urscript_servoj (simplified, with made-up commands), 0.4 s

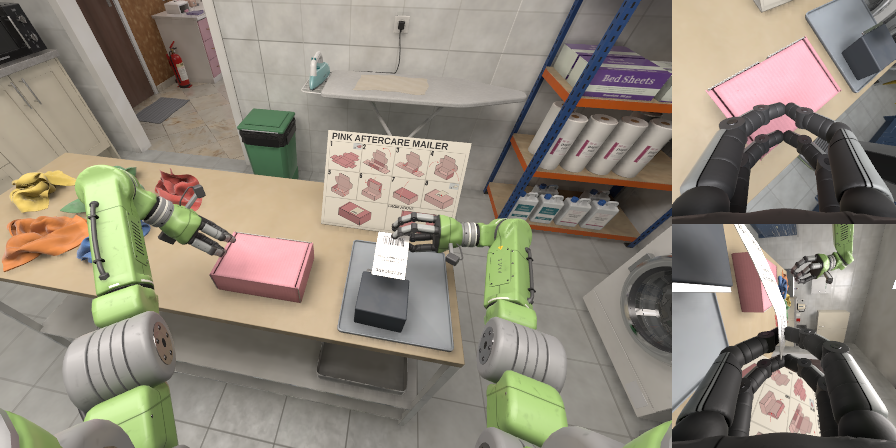R joints 23 11 57 21 129 -130 -46, 591 -148 988, 16 98 -14, 2 14 99, 0, tips 18 -4 146, 18 6 146, -18 5 145, -18 -5 145. L joints 27 4 87 18 93 -143 88, 555 274 983, 17 -55 -82, -72 -63 27, 0, tips 18 7 146, 18 -6 146, -18 -7 146, -18 6 146. Torso joints 670. Base. Head 0 46. Camera 114 1 1517, 69 1 -72, 1 -100 0
right: servoj([0.3954, 0.2001, 0.9930, 0.3714, 2.2431, -2.2637, -0.7951])
right: rq_move(255)
right: set_thumb([0.018, -0.004, 0.146])
right: set_index([0.018, 0.006, 0.146])
right: set_middle([-0.018, 0.005, 0.145])
right: set_ring([-0.018, -0.005, 0.145])
left: servoj([0.4634, 0.0643, 1.5212, 0.3117, 1.6251, -2.4893, 1.5330])
left: rq_move(255)
left: set_thumb([0.018, 0.007, 0.146])
left: set_index([0.018, -0.006, 0.146])
left: set_middle([-0.018, -0.007, 0.146])
left: set_ring([-0.018, 0.006, 0.146])
set_torso([0.670])
set_base([0.000, 0.000, 0.0000])
set_head([0.0082, 0.8065])

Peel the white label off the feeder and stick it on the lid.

right: servoj([0.3004, 0.1264, 1.0228, 0.4565, 2.1674, -2.1300, -0.8637])
right: set_thumb([0.018, 0.018, 0.132])
right: set_index([0.018, -0.026, 0.125])
right: set_middle([-0.018, -0.026, 0.124])
right: set_ring([-0.018, 0.026, 0.125])
left: set_thumb([0.018, 0.004, 0.145])
left: set_index([0.018, -0.003, 0.145])
left: set_middle([-0.018, -0.004, 0.144])
left: set_ring([-0.018, 0.003, 0.145])
set_base([0.000, 0.000, 0.0001])
